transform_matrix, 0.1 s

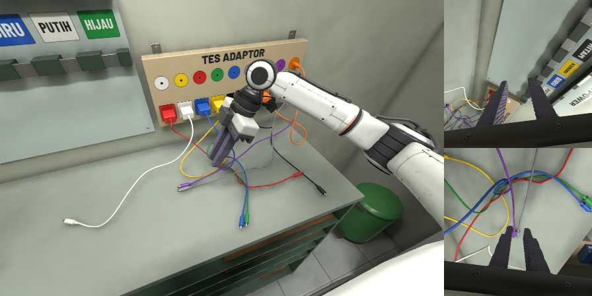R 506 -155 102, 5 43 -90, -100 8 -1, 22. L 488 360 246, 86 -50 -12, 37 45 81, 40. Base. Head -22 43. Camera 147 -31 501, 68 -27 -68, -38 -93 0
right matrix: -0.070 -0.996 0.050 0.506 -0.901 0.085 0.426 -0.155 -0.428 -0.015 -0.903 0.102; gripper: 0.022
left matrix: 0.350 0.375 0.858 0.488 0.740 0.451 -0.499 0.360 -0.575 0.810 -0.119 0.246; gripper: 0.040
base: 0.000 0.000 0.000
head: -0.385 0.752

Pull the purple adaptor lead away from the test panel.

right matrix: -0.029 -0.999 0.018 0.499 -0.896 0.034 0.443 -0.137 -0.444 -0.003 -0.896 0.074
left matrix: 0.351 0.375 0.858 0.488 0.740 0.451 -0.499 0.360 -0.574 0.810 -0.119 0.246
head: -0.384 0.752
